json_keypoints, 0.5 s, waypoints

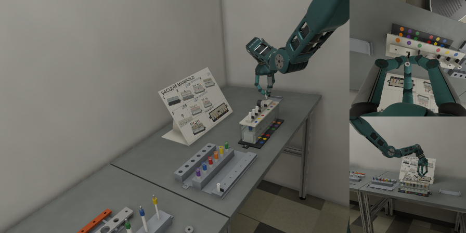R 580 -162 184, -2 1 -100, -21 98 1, 6, tips 0 -12 152, 10 6 152, -10 5 152. Base. Camera -405 653 674, 86 -29 -41, -38 -91 -15
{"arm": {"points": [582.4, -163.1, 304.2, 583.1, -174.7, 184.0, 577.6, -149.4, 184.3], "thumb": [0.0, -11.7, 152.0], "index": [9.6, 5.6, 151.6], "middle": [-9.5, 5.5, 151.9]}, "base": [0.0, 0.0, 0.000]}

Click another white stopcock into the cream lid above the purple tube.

{"arm": {"points": [582.6, -162.8, 285.9, 583.9, -172.1, 165.8, 579.7, -152.6, 165.9], "thumb": [0.0, 1.0, 145.7], "index": [-3.3, -4.4, 143.6], "middle": [3.5, -5.5, 142.9]}, "base": [-0.2, 0.0, 0.000]}
